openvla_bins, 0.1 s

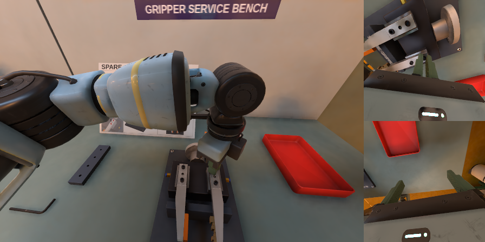R 458 87 203, 0 82 58, 100 0 0, 110. L 83 118 326, 0 82 58, 65 -44 62, 8. Base. Head 0 35. Camera 374, 0 -82 -57

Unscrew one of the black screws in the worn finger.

128 128 128 128 128 128 255 128 128 128 128 91 102 0 128 128 128 128 128
